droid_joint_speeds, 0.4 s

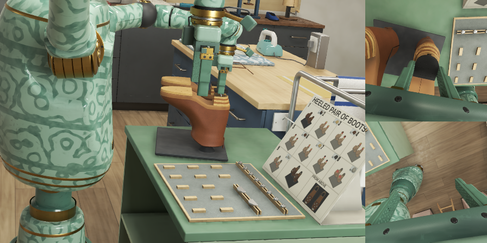R joints 13 130 10 122 164 -100 61, 319 -352 432, 0 0 -100, 0 -100 0, 110. L joints 101 64 -97 82 127 -107 48, 498 447 239, -1 0 -100, -6 -100 0, 43. Torso joints 368. Base. Camera 160 -1557 702, 11 95 -28, 99 -8 10

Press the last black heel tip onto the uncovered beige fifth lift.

[-0.01, 0.00, 0.00, 0.00, 0.00, 0.00, 0.00, 0.00, -0.08, 0.00, 0.00, 0.00, -0.07, 0.10, -0.05, 0.71, 0.000, 0.000, 0.000, 0.000]
